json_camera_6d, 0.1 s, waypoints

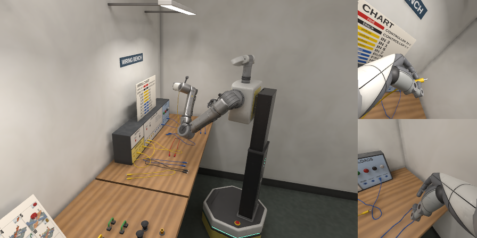R 312 -111 2314, -56 82 6, -42 -35 84, 12, tips 16 31 123, 18 71 124, 7 47 80, -11 43 71. L 21 -289 1950, 37 -8 93, 92 16 -35, 0, tips 18 -40 121, 19 -62 123, 7 -49 68, -11 -47 60. Base. Camera 932, 2 -93 -37
{"right": {"position": [0.312, -0.111, 2.314], "rotation": [-0.713, -0.450, -0.537, -0.415, -0.347, 0.841], "gripper": 0.012, "thumb": [0.016, 0.031, 0.123], "index": [0.018, 0.071, 0.124], "middle": [0.007, 0.047, 0.080], "ring": [-0.011, 0.043, 0.071]}, "left": {"position": [0.021, -0.289, 1.950], "rotation": [0.118, -0.984, -0.136, 0.922, 0.159, -0.352], "gripper": 0.000, "thumb": [0.018, -0.040, 0.121], "index": [0.019, -0.062, 0.123], "middle": [0.007, -0.049, 0.068], "ring": [-0.011, -0.047, 0.060]}, "base": [0.000, 0.000, 0.000]}

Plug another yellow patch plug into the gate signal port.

{"right": {"position": [0.313, -0.111, 2.314], "rotation": [-0.717, -0.454, -0.529, -0.407, -0.344, 0.846], "gripper": 0.012, "thumb": [0.016, 0.030, 0.123], "index": [0.018, 0.070, 0.123], "middle": [0.007, 0.047, 0.079], "ring": [-0.011, 0.044, 0.070]}, "left": {"position": [0.022, -0.320, 1.939], "rotation": [0.110, -0.980, -0.169, 0.922, 0.164, -0.350], "gripper": 0.000, "thumb": [0.019, -0.050, 0.118], "index": [0.021, -0.052, 0.118], "middle": [0.007, -0.048, 0.068], "ring": [-0.011, -0.047, 0.060]}, "base": [0.000, 0.000, 0.001]}
